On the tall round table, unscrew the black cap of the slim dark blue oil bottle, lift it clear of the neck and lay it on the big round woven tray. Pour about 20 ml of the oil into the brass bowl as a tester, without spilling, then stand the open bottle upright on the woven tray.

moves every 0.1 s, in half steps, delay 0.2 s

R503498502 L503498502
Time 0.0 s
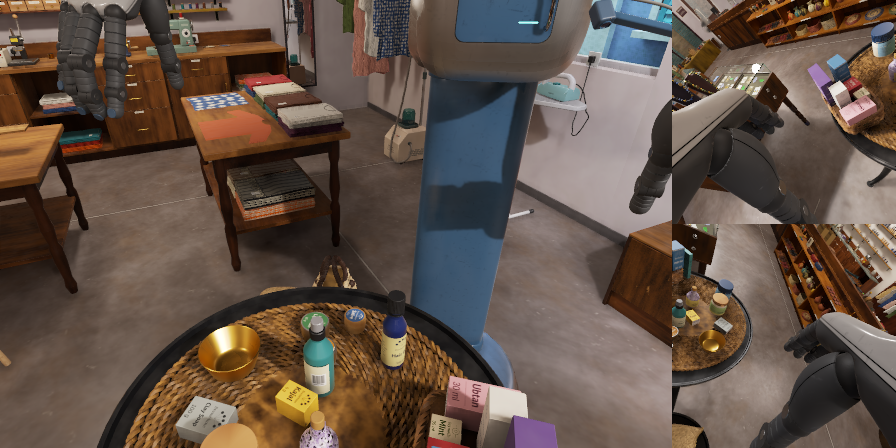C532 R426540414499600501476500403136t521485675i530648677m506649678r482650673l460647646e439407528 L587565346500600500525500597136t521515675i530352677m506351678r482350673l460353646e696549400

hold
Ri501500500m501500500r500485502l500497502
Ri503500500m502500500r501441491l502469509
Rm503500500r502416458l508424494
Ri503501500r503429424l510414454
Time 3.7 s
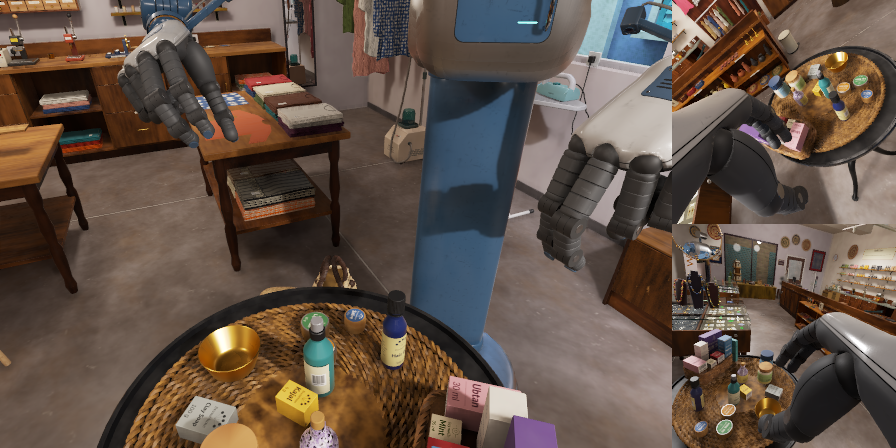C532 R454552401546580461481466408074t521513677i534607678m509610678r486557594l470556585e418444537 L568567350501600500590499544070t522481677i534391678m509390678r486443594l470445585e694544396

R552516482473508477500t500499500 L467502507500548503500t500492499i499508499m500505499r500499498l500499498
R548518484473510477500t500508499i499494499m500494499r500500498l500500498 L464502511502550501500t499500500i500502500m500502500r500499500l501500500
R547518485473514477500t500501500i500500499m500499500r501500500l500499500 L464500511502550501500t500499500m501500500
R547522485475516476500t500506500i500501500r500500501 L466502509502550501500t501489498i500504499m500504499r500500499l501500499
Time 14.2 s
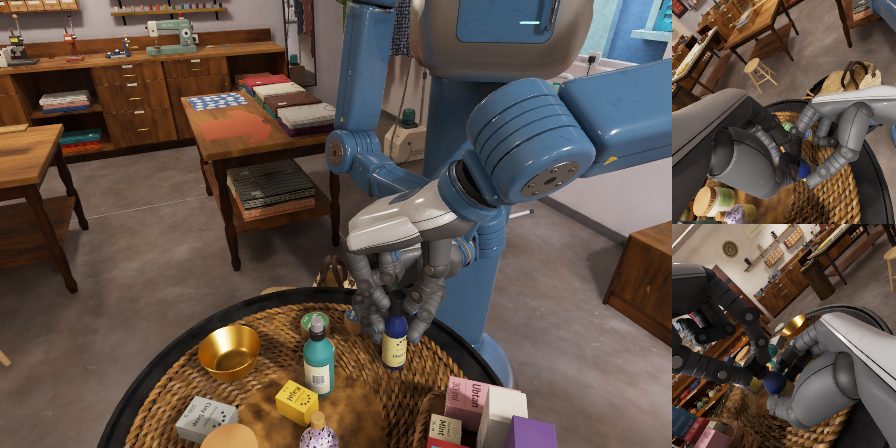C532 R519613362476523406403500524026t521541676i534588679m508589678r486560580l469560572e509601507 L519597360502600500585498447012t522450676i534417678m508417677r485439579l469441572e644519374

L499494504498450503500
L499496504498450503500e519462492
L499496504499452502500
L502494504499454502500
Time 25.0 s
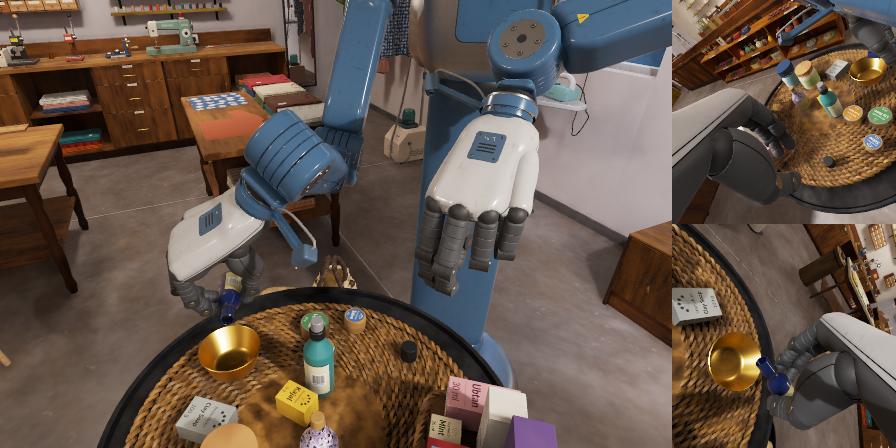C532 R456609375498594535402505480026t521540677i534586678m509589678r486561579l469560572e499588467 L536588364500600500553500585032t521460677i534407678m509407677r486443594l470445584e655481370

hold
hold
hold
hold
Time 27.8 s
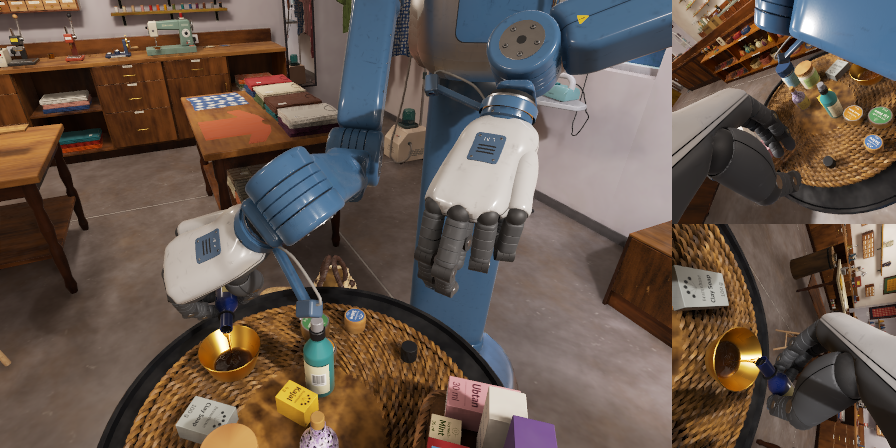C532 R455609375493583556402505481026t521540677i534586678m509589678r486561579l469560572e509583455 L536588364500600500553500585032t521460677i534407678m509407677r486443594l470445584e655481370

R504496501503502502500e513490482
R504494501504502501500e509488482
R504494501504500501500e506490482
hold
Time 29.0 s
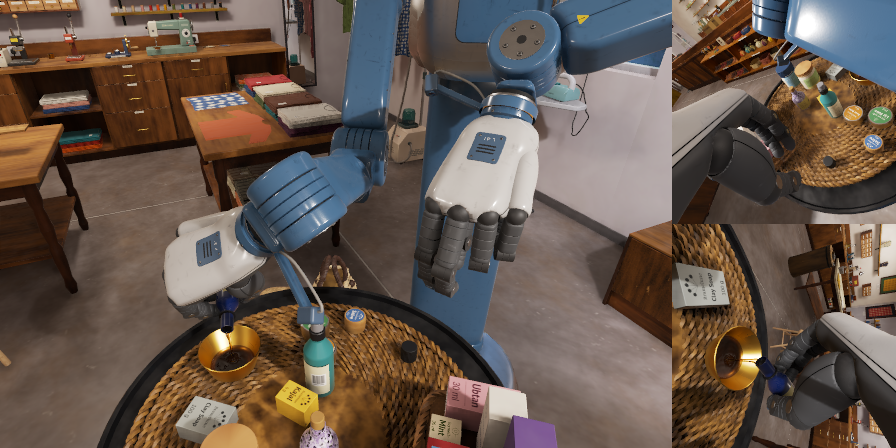C532 R455609375493581558402505482026t521540677i534586678m509589678r486561579l469560572e511582453 L536588364500600500553500585032t521460677i534407678m509407677r486443594l470445584e655481370

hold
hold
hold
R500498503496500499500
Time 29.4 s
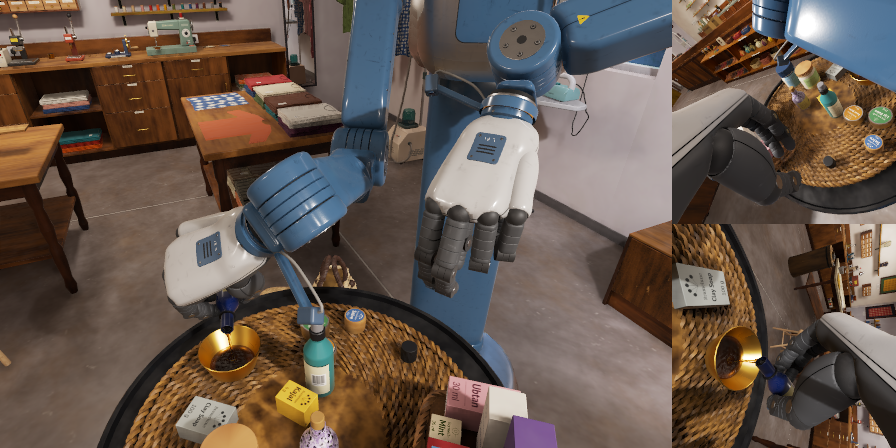C532 R455609375493581558402505482026t521540677i534586678m509589678r486561579l469560572e511582453 L536588364500600500553500585032t521460677i534407678m509407677r486443594l470445584e655481370

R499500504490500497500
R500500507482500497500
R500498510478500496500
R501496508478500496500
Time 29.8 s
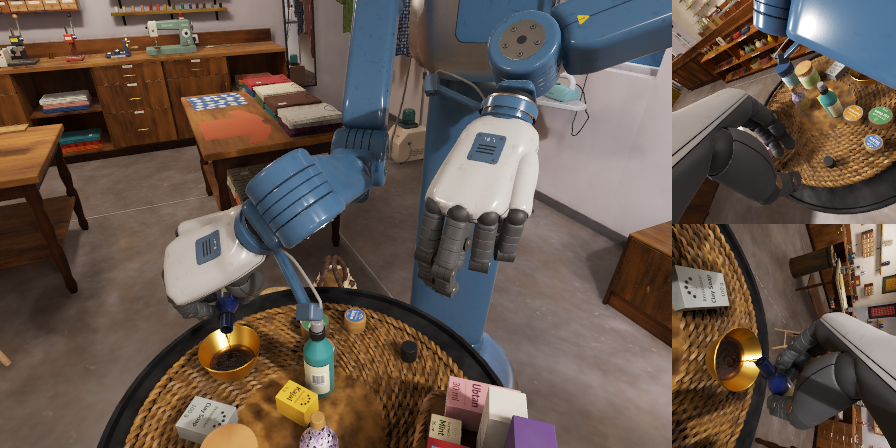C532 R455609374494583556402505481026t521540677i534586678m509589678r486561579l469560572e512583454 L536588363500600500553500585032t521460677i534407678m509407677r486443594l470445584e655481370

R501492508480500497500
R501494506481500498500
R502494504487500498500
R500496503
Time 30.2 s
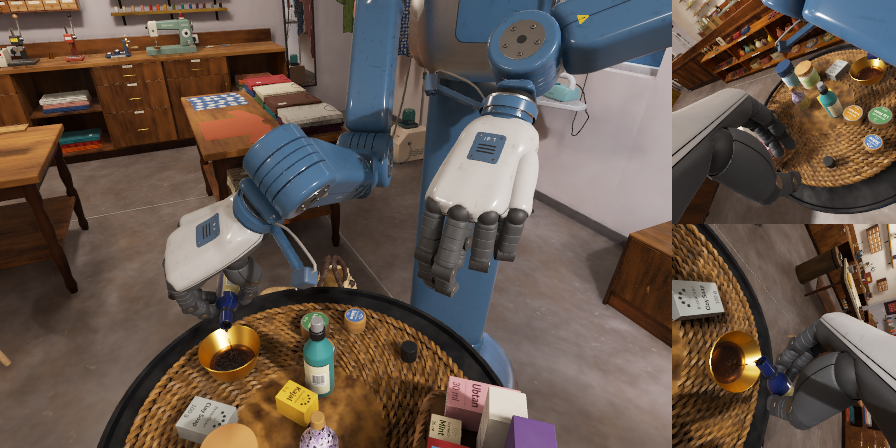C532 R455609375496591542402505480026t521540677i534586678m509589678r486561579l469560572e514587460 L536588364500600500553500585032t521460677i534407678m509407677r486443594l470445584e655481370

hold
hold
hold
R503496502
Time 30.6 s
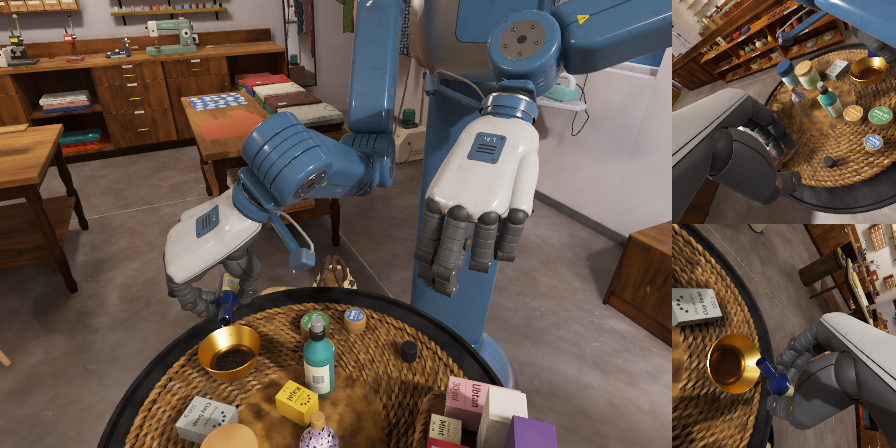C532 R455609375498593536402505480026t521540677i534586678m509589678r486561579l469560572e515588462 L536588364500600500553500585032t521460677i534407678m509407677r486443594l470445584e655481370

hold
hold
hold
hold
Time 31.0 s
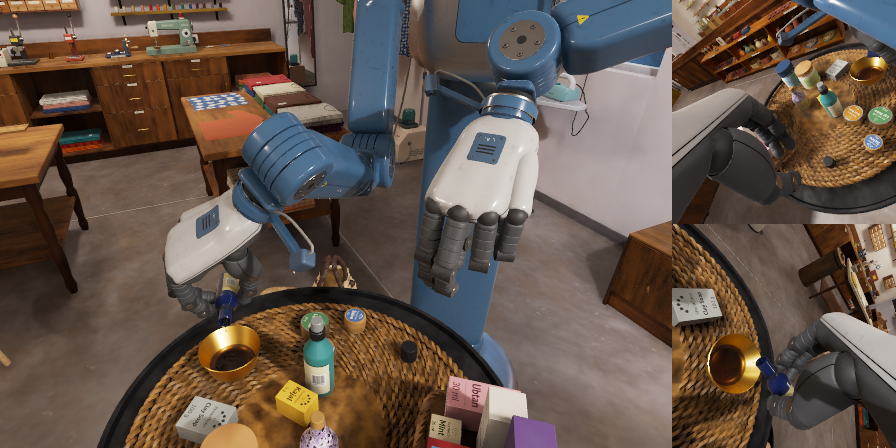C532 R455609375497593537402505480026t521540677i534586678m509589678r486561579l469560572e515588462 L536588364500600500553500585032t521460677i534407678m509407677r486443594l470445584e655481370

hold
R502494504493500500500e491500506
R502490504484500498500e488506516
R502486507475502496500e499512524
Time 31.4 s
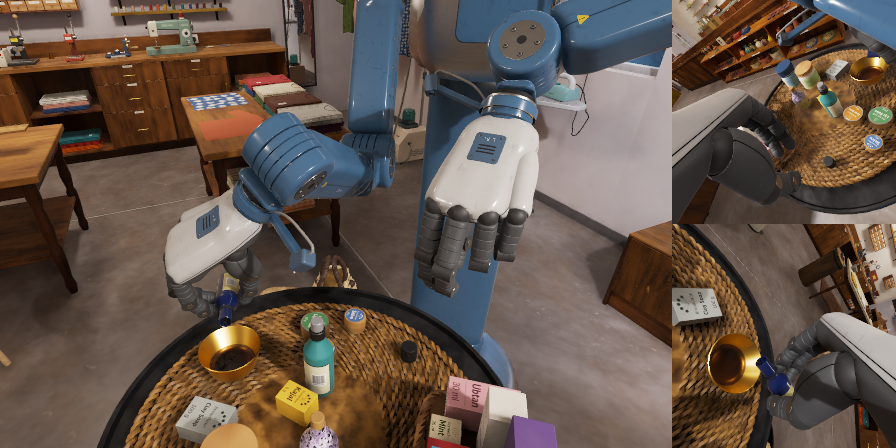C532 R455609375497593537402505480026t521540677i534586678m509589678r486561579l469560572e515588462 L536588364500600500553500585032t521460677i534407678m509407677r486443594l470445584e655481370

R504484508469502494500e510516530
R505482506465500493500e507518538
R505484506465500493500e509520542
R505484506465502493500e514518541
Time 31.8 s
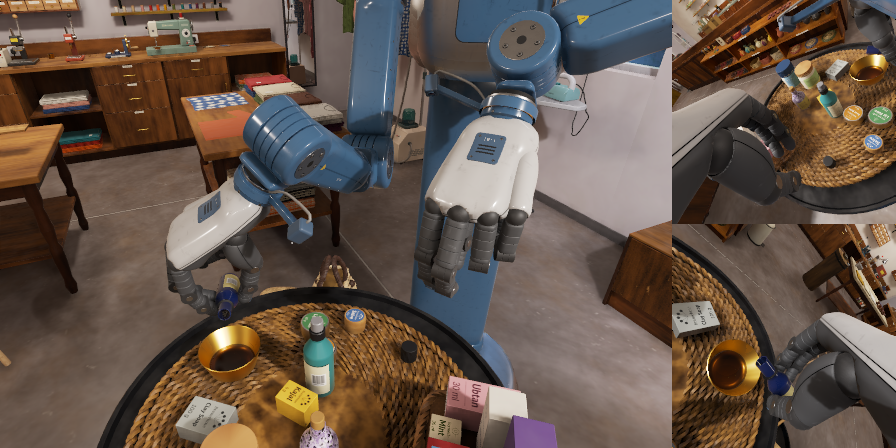C532 R455607375500598521402505479026t521540677i534586678m509589678r486561579l469560572e515591468 L536588364500600500553500585032t521460677i534407678m509407677r486443594l470445584e655481370

R506484505465502493500e505518546
R508486506464502495500e495520556
R510488510464504495500e506520558
R513490515464510498500e528518556
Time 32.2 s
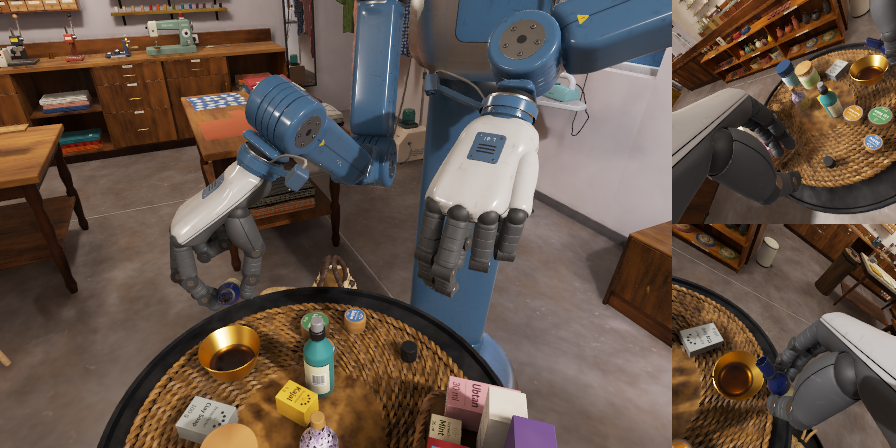C532 R457605374505600495402504478026t521540677i534586678m509589678r486561579l469560572e517596478 L536588364500600500553500585032t521460677i534407678m509407677r486443594l470445584e655481370

R519494517466516499500e527516561
R521498519469518501500e515514567
R524498518469520501500e505512569
R523498520469520501500e501510568
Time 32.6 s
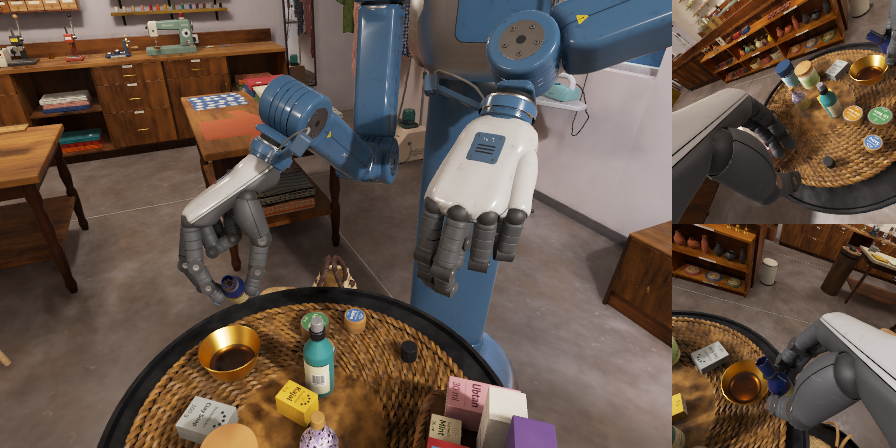C532 R459603375506595469401501484026t521540677i534586678m509589678r486561579l469560572e521600492 L536588364500600500553500585032t521460677i534407678m509407677r486443594l470445584e655481370

R524500518469520501500e502508567
R522502517469520501500e503506562
R522500517469520501500e501504558
R522500517469520501500e502502554
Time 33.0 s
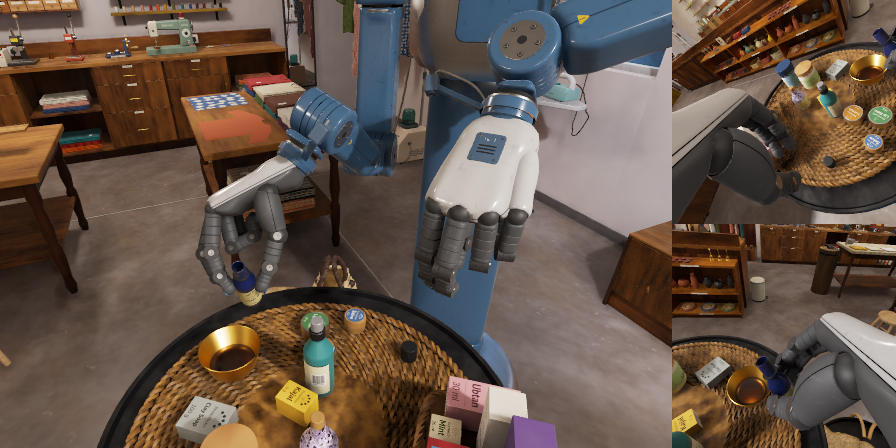C532 R464602377498585447400497499026t521540677i534586678m509589678r486561579l469560572e523602509 L536588364500600500553500585032t521460677i534407678m509407677r486443594l470445584e655481370

R523502515469520501500e502498550
R522516514472518501500e498498546
R519528512474516501500e490498540
R511536508480512500500e474498531
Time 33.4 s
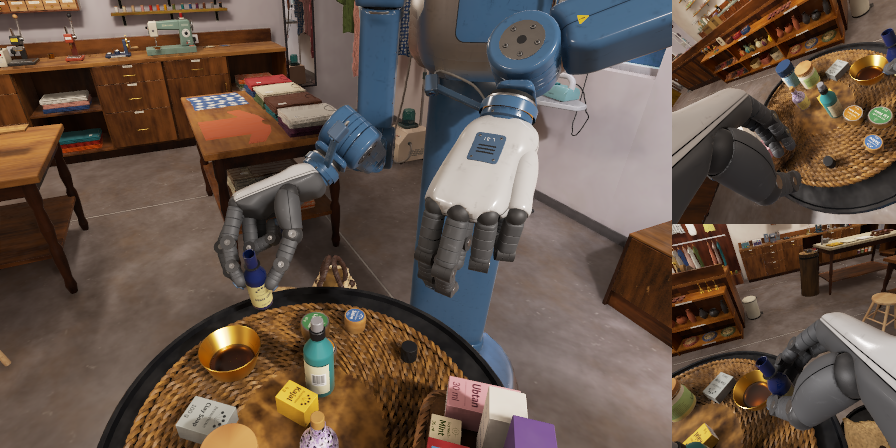C532 R468602379488571430401497514025t521540677i534586678m509589678r486561579l469560572e524603522 L536588364500600500553500585032t521460677i534407678m509407677r486443594l470445584e655481370

R505536504487506500500e463496519
R500532503493504500500e463496509
R500522503496502499500e470498503
R503510502e482500497
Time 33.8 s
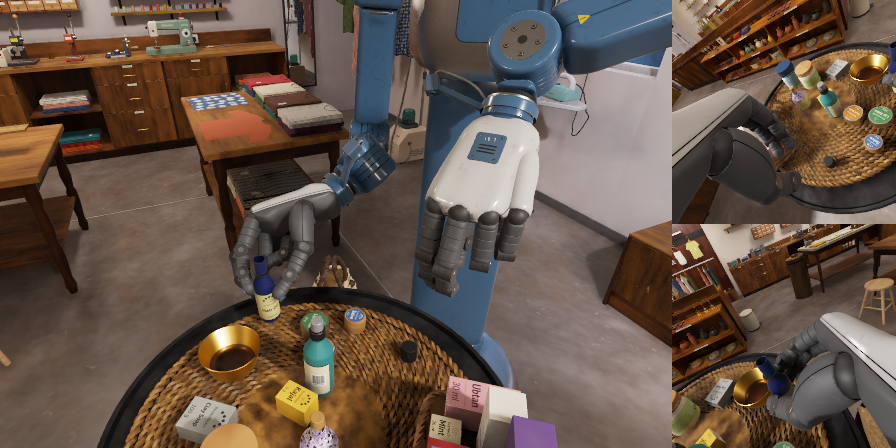C532 R470609380481559422403499523025t521540677i534586678m509589678r486561579l469560572e520602530 L536588364500600500553500585032t521460677i534407678m509407677r486443594l470445584e655481370

R503500502500500500500e493500492
hold
hold
hold
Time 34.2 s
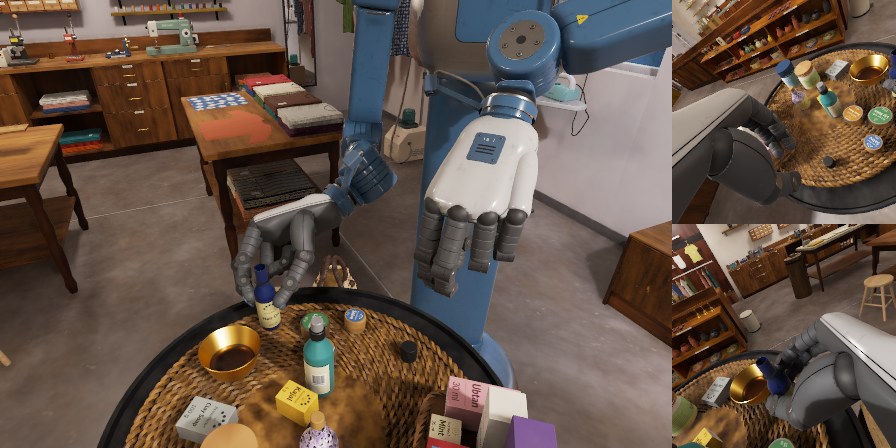C532 R470612380480557421403500525025t521540677i534586678m509589678r486561579l469560572e516602531 L536588364500600500553500585032t521460677i534407678m509407677r486443594l470445584e655481370

hold
hold
hold
hold
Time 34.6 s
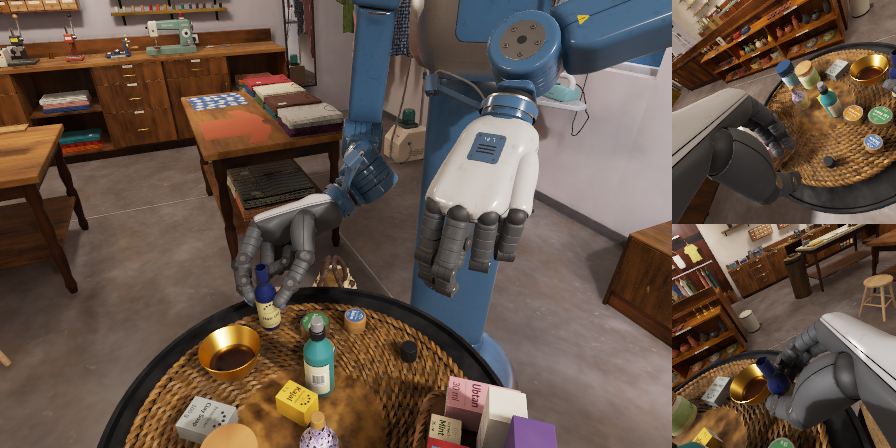C532 R470612380480558421403500525025t521540677i534586678m510589678r486561579l469560572e516602531 L536588364500600500553500585032t521460677i534407678m509407677r486443594l470445584e655481370

hold
Rt501514497i498493498m499493498 L522498497
Rt500505499i499498499m500498499 L543498493
Rt500499500i500501500m500501500 L561498486
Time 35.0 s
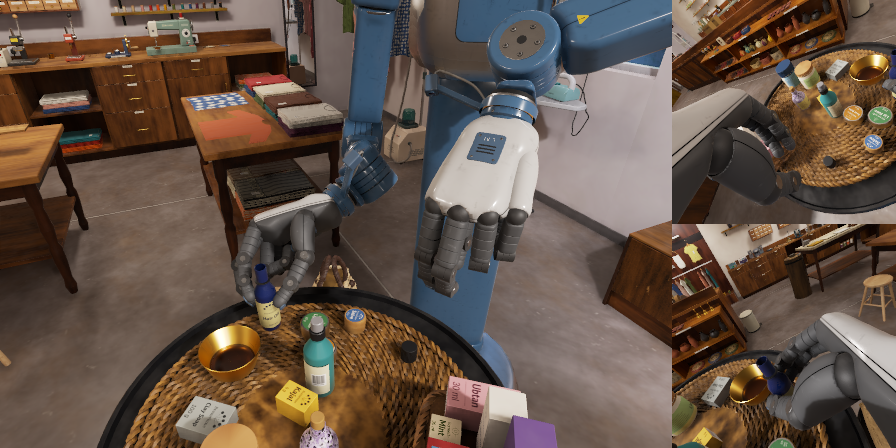C532 R470612380480558421403500525025t521540677i534586678m510589678r486561579l469560572e516602531 L536588364500600500553500585032t521460677i534407678m509407677r486443594l470445584e655481370

L568498486e560494508
R502484501t500499500i500501500m500501500e473498489 L571498486e566490510
R500470500i500501500m500501500e445500483 L567498485e564492511
R499458502503498500500t500497500i500503500m500503500e433500479 L558500489e556498512
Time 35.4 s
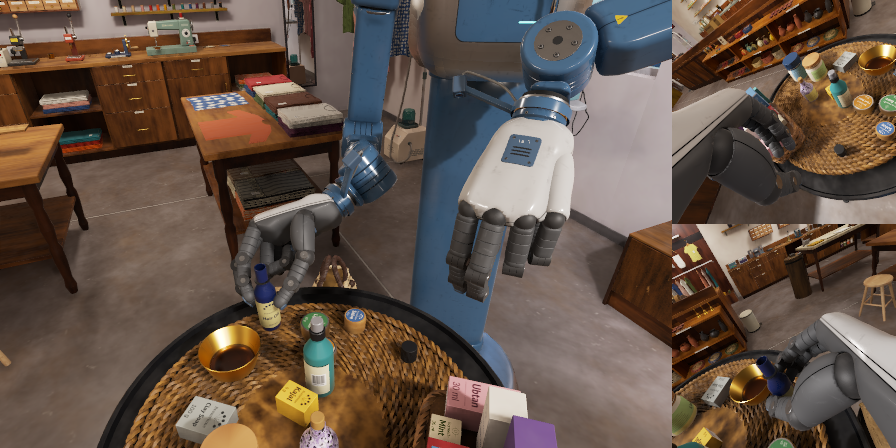C532 R470612380480558421403500524029t522539677i534587678m509591678r486561579l469560572e516601531 L547588361500600500553500585032t521460677i534407678m509407677r486443594l470445584e666481371

R499448502506496499500t500494500i500508500m500507500r500499502l501498503e451494475 L546496490e543494510
R500430500507494500500t500492500i500512500m500509500r500498505l500499505e467496467 L526498495
R498414499510494500500t500491500i500513500m500510500r500496507l501497508e472498454 L510498500
R494418491517490501500t500490500i500512500m500510500r500498509l500498504
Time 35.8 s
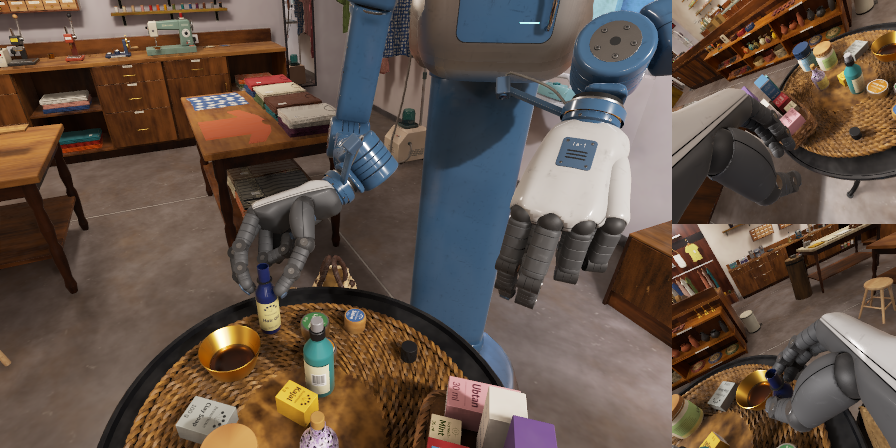C532 R470604380481559422403500524035t521536677i534591678m509594678r486560580l469559572e505600529 L559588358500600500553500585032t521460677i534407678m509407677r486443594l470445584e678480373

R490436480524486501500t500489500i500511500m499511500r500500506l500499503
R483468469529482502500t500489500i500511500m499511500r500500506l500500502
R481492463530480500500t500489500i500511500m500511500r500500503
R479506461530480500500t500489500i499511500m500511500r500500503l501500502e472488431
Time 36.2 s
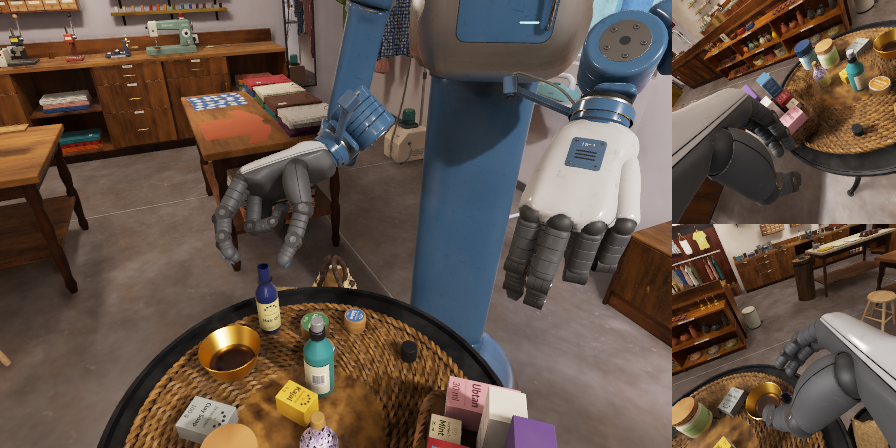C532 R469589378485568428402497517062t521524677i534607678m509607678r486557589l469557579e498600519 L560588358500600500553500585032t521460677i534407678m509407677r486443594l470445584e680479374

R478508463532480501500t500489500i499511500m500511500r500500502l501500502e496492429
R481508463532480501500t500489500i500511500m500511500l501500502e510494424
R482506461530480503500i500508500l500500502e512490421
R482508461530480503500t500497500l500499502e509488422
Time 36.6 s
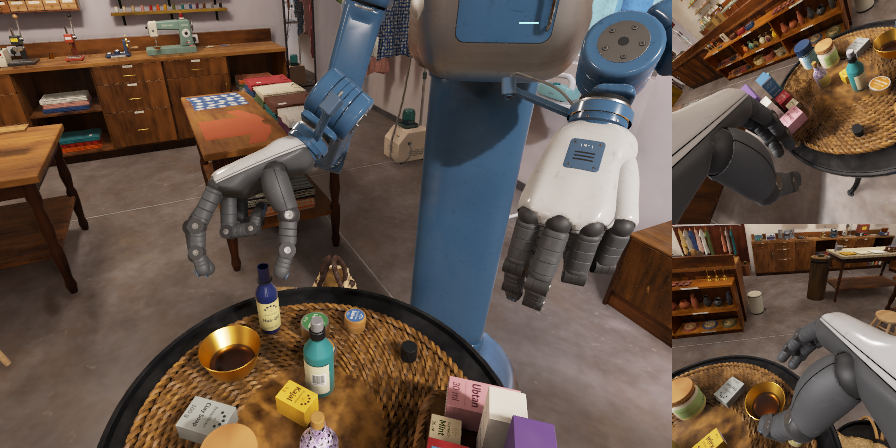C532 R464591371494583444400494502090t521510677i533621678m509621678r486557593l469557582e492597505 L560588357500600500553500585032t521460677i534407678m509407677r486443594l470445584e679479374

R482512461530480503500e495480424
R484518465532482501500l501499501e496480426
R486528469529482502500e505482434
R493550480529482502500e503486457
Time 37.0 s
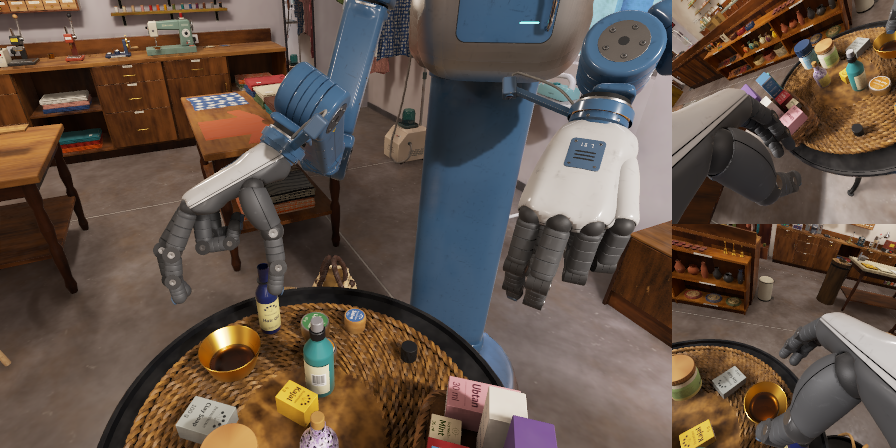C532 R461594363500594465401494485104t521503677i533629678m509629678r486557594l469556584e493594489 L560588358500600500553500585032t521460677i534407678m509407677r486443594l470445584e679479374

R499568492526484502500
R501564498520488503500
R502546501513490502500
R502522501
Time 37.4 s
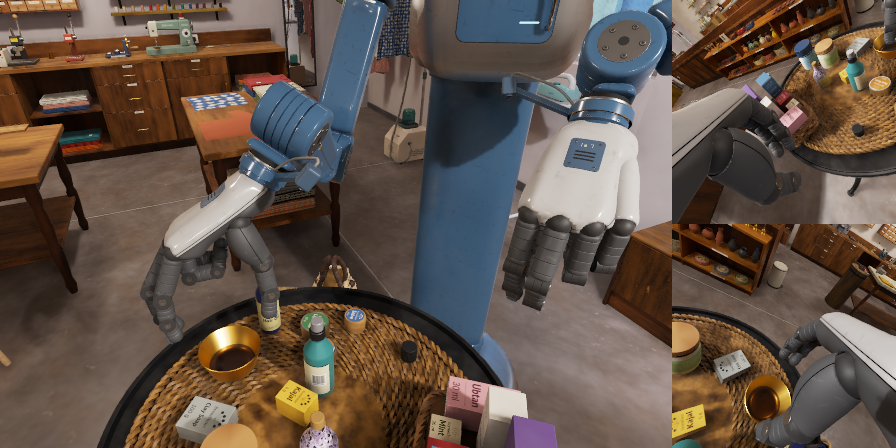C532 R459605359503599487404499472104t521504677i533629678m509629678r486557594l470555585e493591480 L560588357500600500553500585032t521460677i534407678m509407677r486443594l470445584e679479374

hold
R502498504500500500500
hold
hold
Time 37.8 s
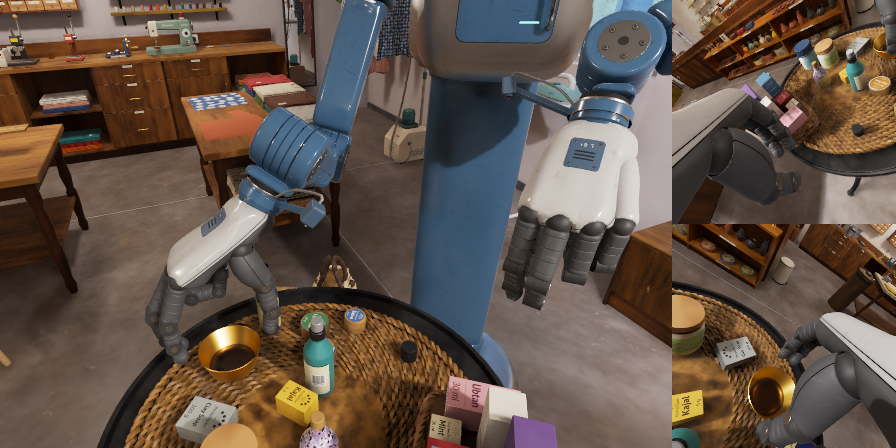C532 R458612359502600493405500467104t521504677i533629678m509629678r486557594l470555585e492591480 L560588358500600500553500585032t521460677i534407678m509407677r486443594l470445584e679479374

hold
hold
L500498503
hold
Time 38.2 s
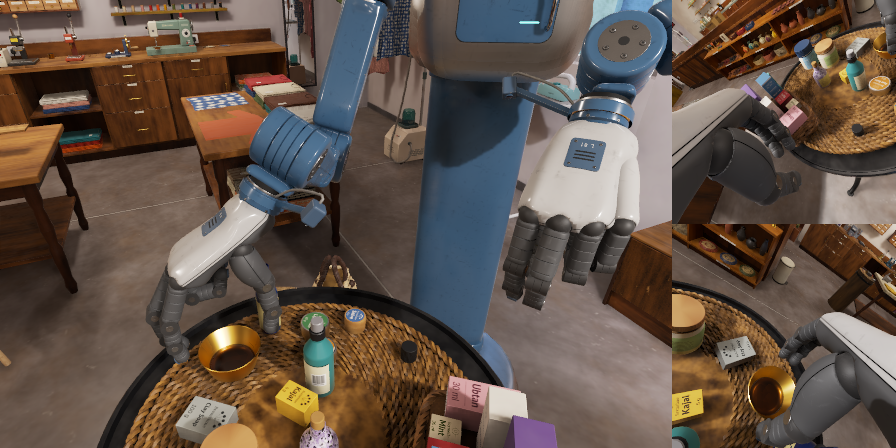C532 R458611359502600494406500467104t521504677i533629678m509629678r486557594l470555585e492591480 L560588358500600500553500585032t521460677i534407678m509407677r486443594l470445584e679479374

L500498503
hold
R502498501 L500498503
hold
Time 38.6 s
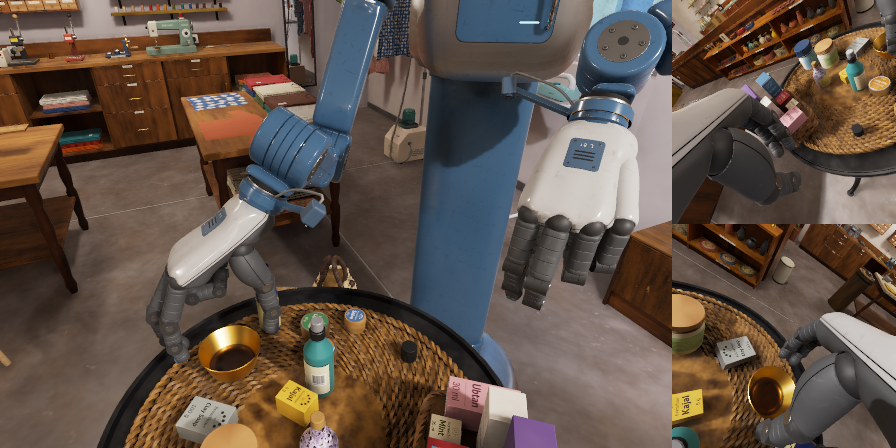C532 R458611359502600494406500467104t521504677i533629678m509629678r486557594l470555585e492591480 L560588358500600500553500585032t521460677i534407678m509407677r486443594l470445584e679479374

R502504501t500502500i500498500m500498500
R500514503t500501500i500500499m500499500
R502522504t501506500i500497500m500496499r500500497l500500498
R502528504t500501500i500499500m500499500r499500500l500500501
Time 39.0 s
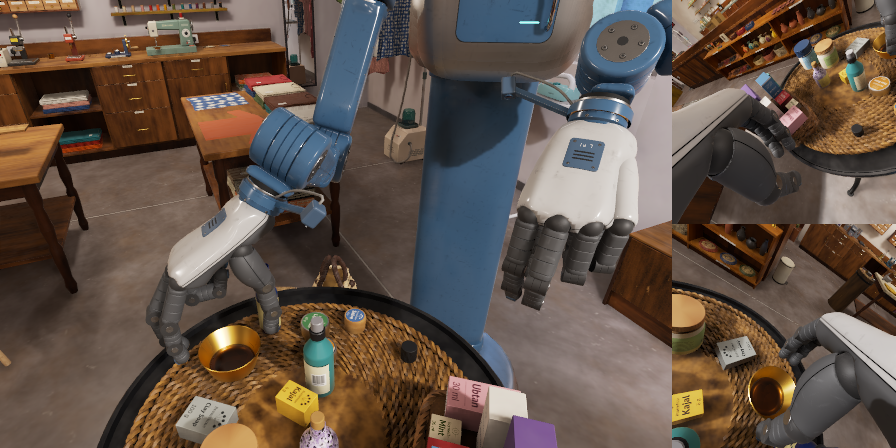C532 R458612359502600494405500467103t521504677i533629678m509628678r486557594l470555585e492591480 L560588358500600500553500585032t521460677i534407678m509407677r486443594l470445584e679479374

R502528504498502499500t500502500i500497501m500498500l500500501
R502524504t500499500i500499500m500501500r500500501l500500501
R500516503
Ri500501500
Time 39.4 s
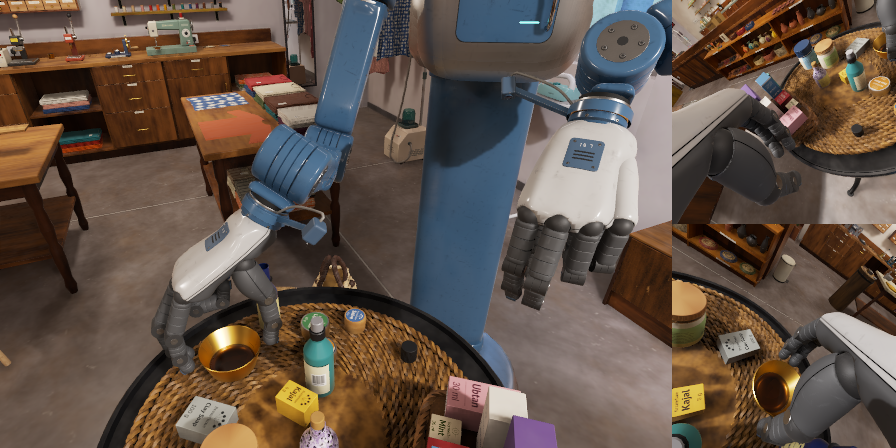C532 R459618359503600494405500468098t521507677i533626678m509626678r485557594l470555585e493592482 L560588358500600500553500585032t521460677i534407678m509407677r486443594l470445584e679479374

hold
hold
hold
hold
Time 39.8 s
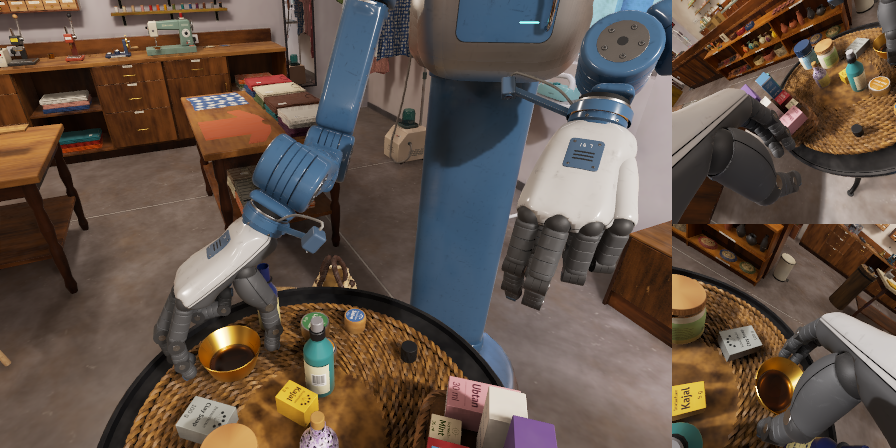C532 R459620359503600493405500468098t521507677i533626678m509627678r486557594l470555585e493593483 L560588358500600500553500585032t521460677i534407678m509407677r486443594l470445584e679479374

Rt500499500i500501500
Rt500502500i500498500m500496500
Rt500503500i500497500m500495500
Rm500495500
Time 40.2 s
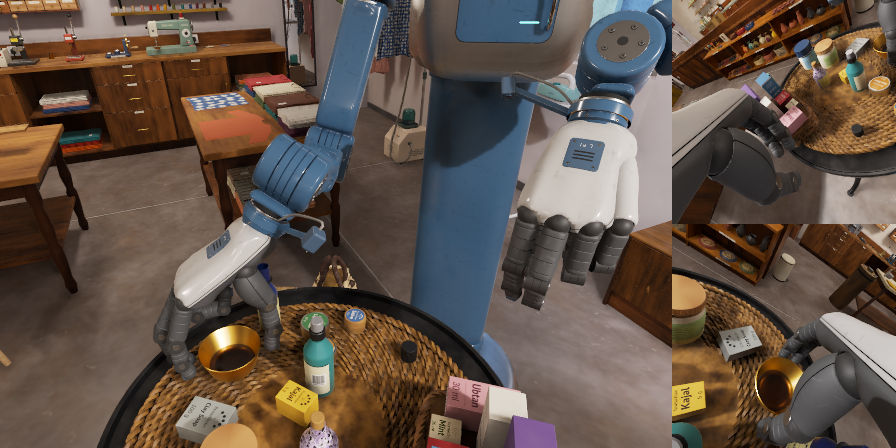C532 R459620359503600493405500468099t521507677i533627678m509627678r486557594l470555585e493593483 L560588358500600500553500585032t521460677i534407678m509407677r486443594l470445584e679479374

Rt500503500i500496500m500495500
Rt500503500m500495500
Rt500503500i500496500m500495500
Rt500503500i500496500m500495500
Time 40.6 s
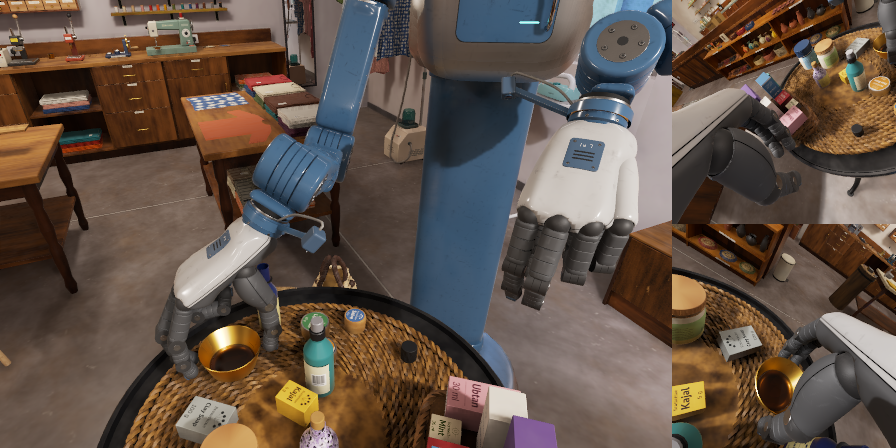C532 R459620359503600493405500468091t521509677i533623678m509621678r486557594l470555585e493593483 L560588358500600500553500585032t521460677i534407678m509407677r486443594l470445584e679479374

Rt500503500i500496500m500495500
Rt500504500i500496500m500495500
Ri500496500m500495500
Rt500504500i500496500m500495500
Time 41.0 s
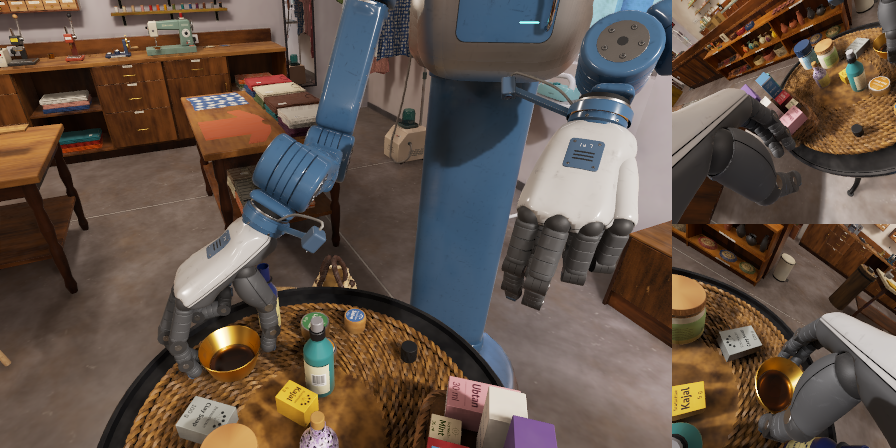C532 R459620359503600493405500468082t521513677i533618678m509615678r486557594l470555585e493593483 L560588358500600500553500585032t521460677i534407678m509407677r486443594l470445584e679479374

Rt500499500i500495500m500500499
Ri500495500m500501500
Ri500495500
Ri500494500
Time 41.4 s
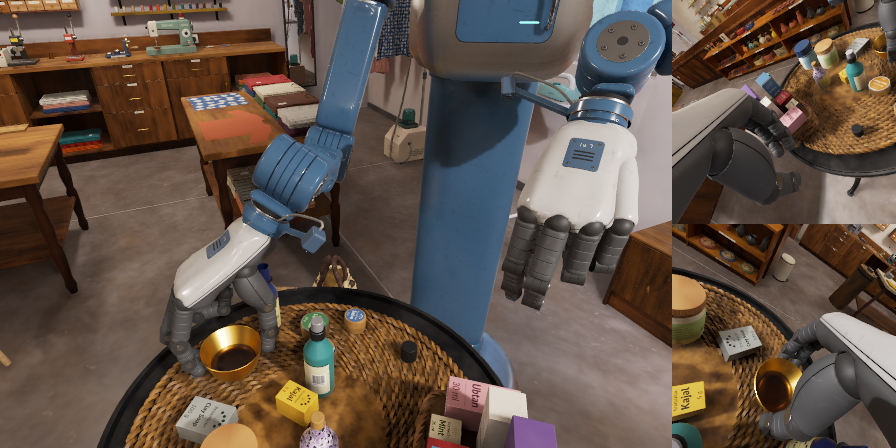C532 R459620359503600493405500468076t522514677i533613678m509612678r486557594l470555585e493593483 L560588358500600500553500585032t521460677i534407678m509407677r486443594l470445584e679479374

Rt500505500i500498500m500498500
Rt500511499i500497499m500495499r500501496l501501497
Rt501517499i500495499m500493498r500500496l501501496
Rt501514499i499493499r500500496
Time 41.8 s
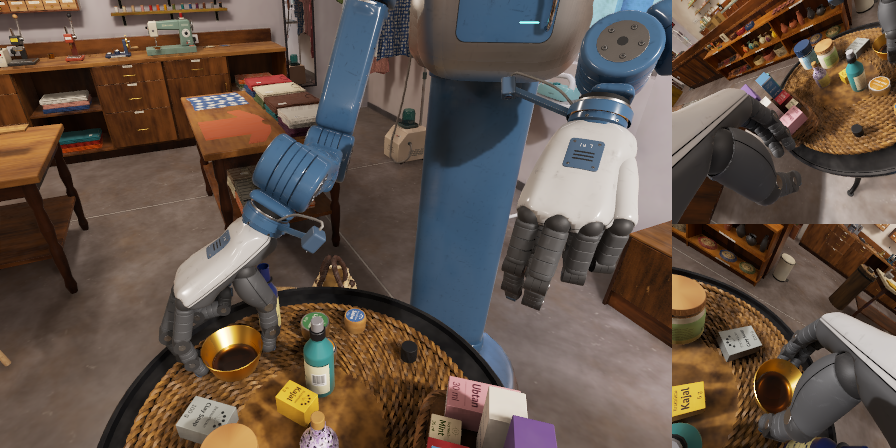C532 R459620359503600493405500468076t521513677i534609679m509612678r486557594l470555585e493593483 L560588358500600500553500585032t521460677i534407678m509407677r486443594l470445584e679479374

Rt501514499i499490499m500492499r500500496l501501496
Rm500492499r500500496
Rr500501496l501501497
Rr500501496l500501497
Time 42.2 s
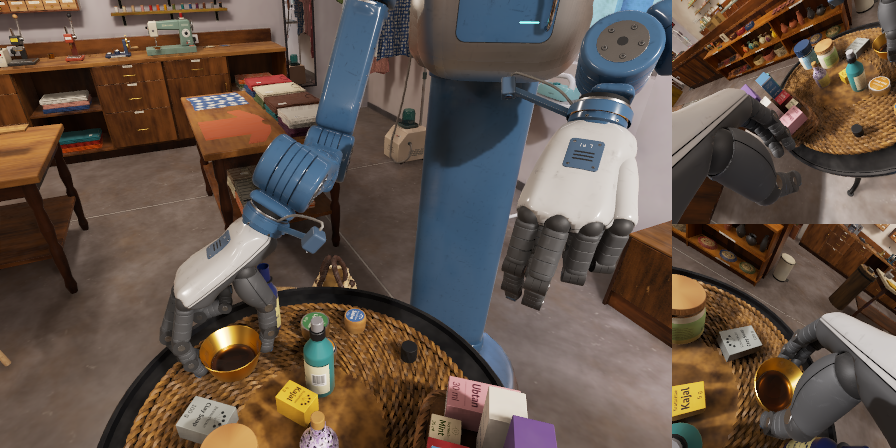C532 R459620359503600493405500468072t521517677i534610678m509611678r486557589l470557580e493593483 L560588358500600500553500585032t521460677i534407678m509407677r486443594l470445584e679479374

hold
Rr499501496l500501497
R502488501
R502474501r499501497l500501497
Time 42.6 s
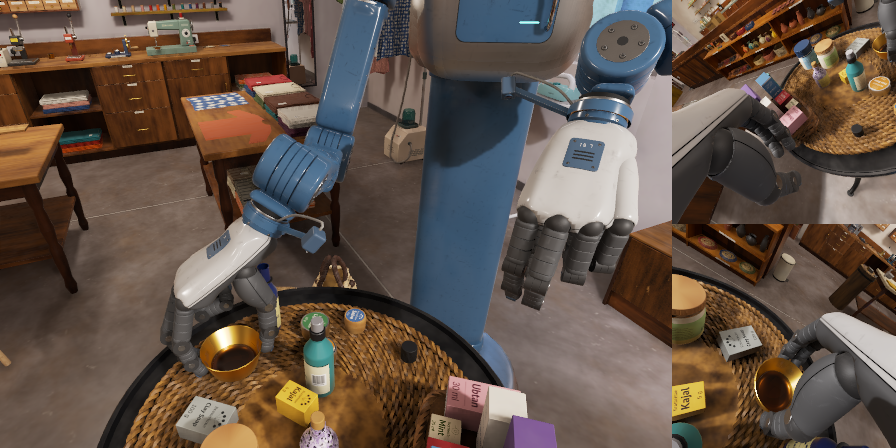C532 R459620359503600493405500468072t521516676i534610678m509610678r486558584l470558576e493593483 L560588358500600500553500585032t521460677i534407678m509407677r486443594l470445584e679479374

R502462501
R502454504t501515499r500502498
R500444503
R500438503
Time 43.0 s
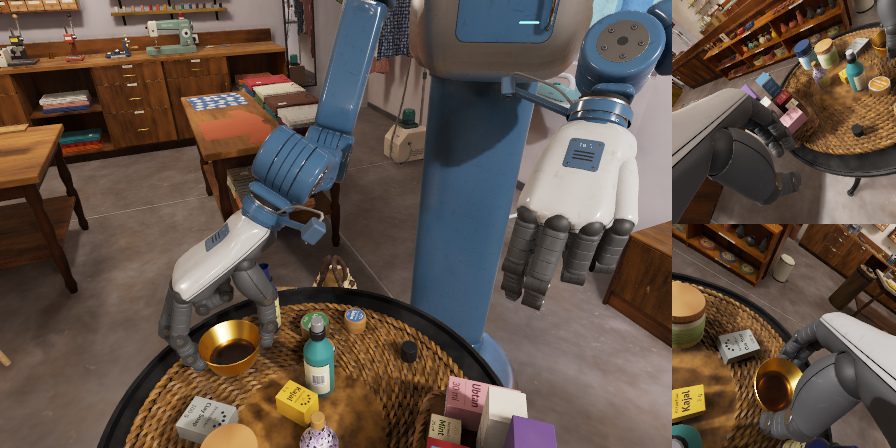C532 R459616359503600493405500468072t521516676i534610678m509610678r486559581l469559573e493592482 L560588358500600500553500585032t521460677i534407678m509407677r486443594l470445584e679479374

R500432503
R500430503502498501500
R493432512505498504500e498488466
R485442526507500508500e512494471
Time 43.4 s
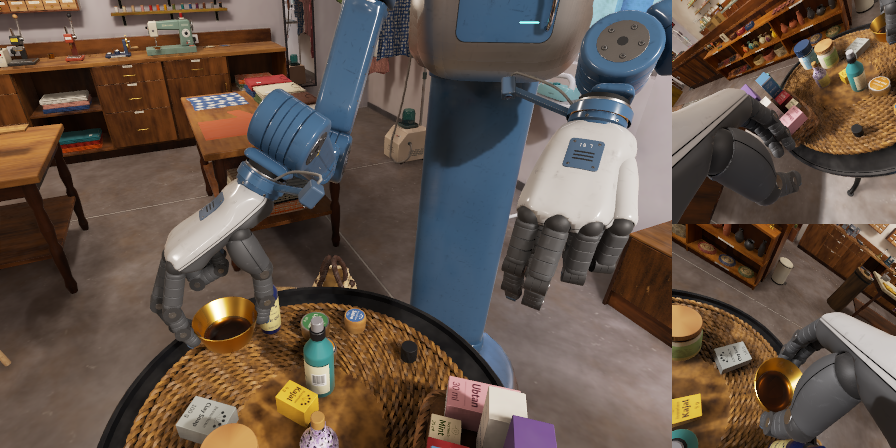C532 R459604359503600493405500468072t521516677i534610678m509610678r486560580l469559572e492590478 L560588358500600500553500585032t521460677i534407678m509407677r486443594l470445584e679479374

R478450536510500510500e499494484
R472456544512500514500e488492493
R471462548513500515500e500498497
R477470550515500517500e502500501
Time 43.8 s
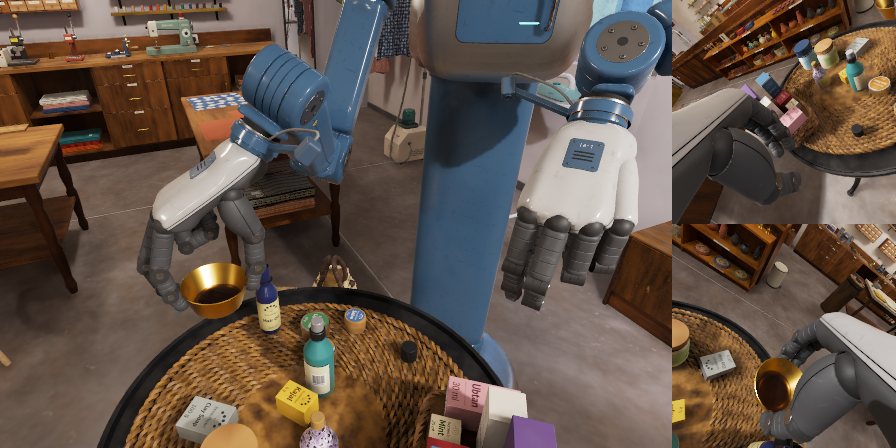C532 R455592364498600497405497468072t521516677i534610678m509610678r486560580l469559572e492589474 L560588357500600500553500585032t521460677i534407678m509407677r486443594l470445584e679479374

R496478545515500519500e506502502
R515488539515500519500e522508504
R533498535515500519500e529512505
R540502533515500519500
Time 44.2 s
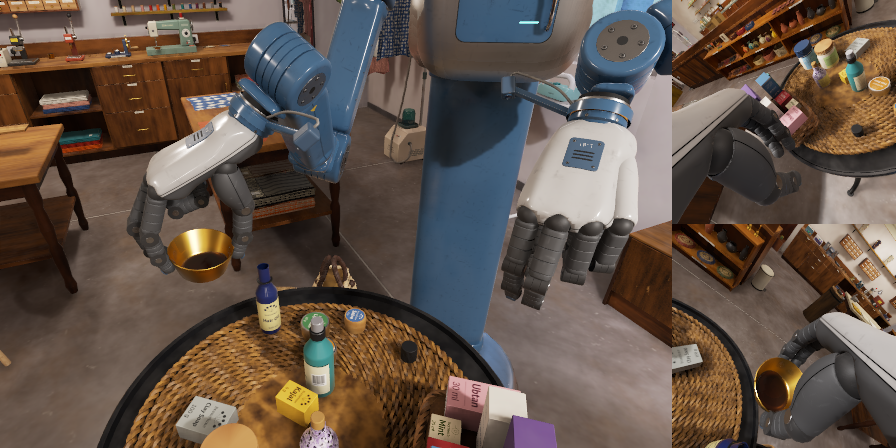C532 R450585374486599506406488467072t521516677i534610678m509610678r486560580l469559572e491589476 L560588358500600500553500585032t521460677i534407678m509407677r486443594l470445584e679479374

R538504529515500517500
R532502524513500512500
R523502520510500510500
R518502516507500508500
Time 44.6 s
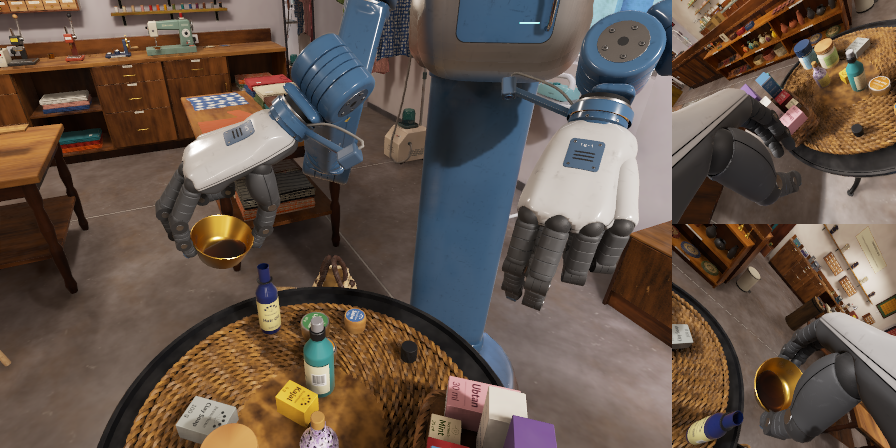C532 R457585381473595516408480465072t521516677i534610678m509610678r486560580l469559572e495592479 L560588358500600500553500585032t521460677i534407678m509407677r486443594l470445584e679479374

R515502514506500505500
R514500511506500505500
R511498508505500504500
hold
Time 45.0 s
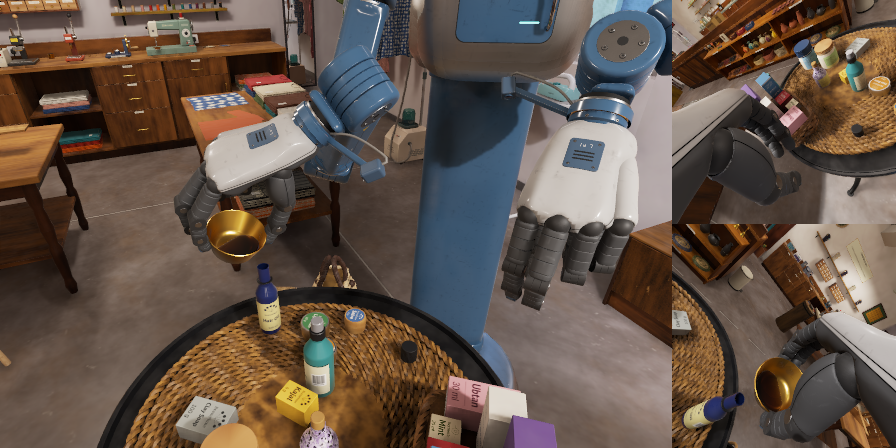C532 R460586384467592521410476464072t521516677i534610678m509610678r486560580l469559572e495593481 L560588358500600500553500585032t521460677i534407678m509407677r486443594l470445584e679479374

R502498504
hold
hold
hold
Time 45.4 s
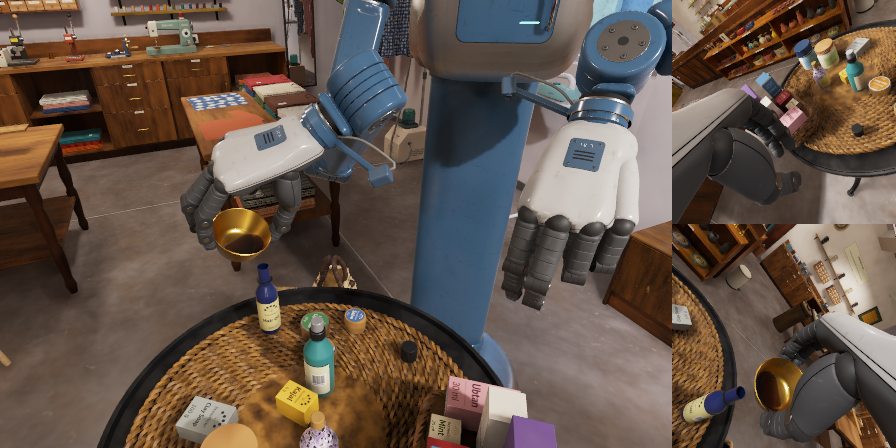C532 R462586385465591523410475463072t521516677i534610678m509610678r486560580l469559572e495593481 L560588358500600500553500585032t521460677i534407678m509407677r486443594l470445584e679479374

hold
hold
hold
hold
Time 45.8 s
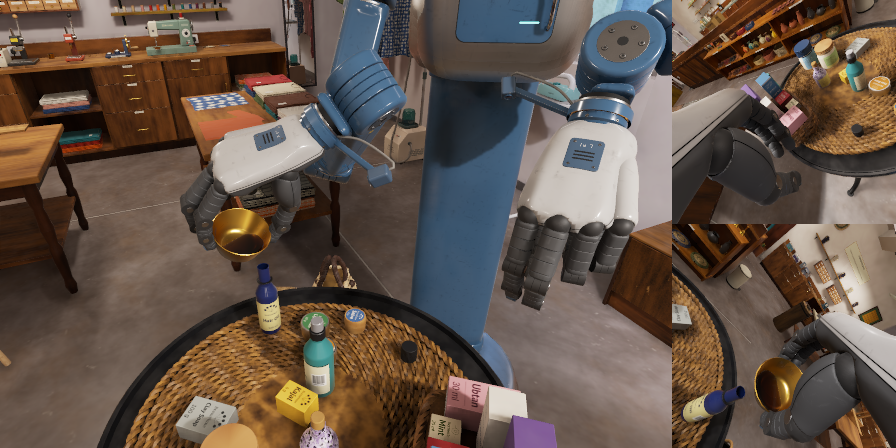C532 R462586386465591523410475463072t521516677i534610678m509610678r486560580l469559572e495593481 L560588358500600500553500585032t521460677i534407678m509407677r486443594l470445584e679479374

R502498501502500504500
R503500500504502505500
R503500500502502507500
R501500498502502507500
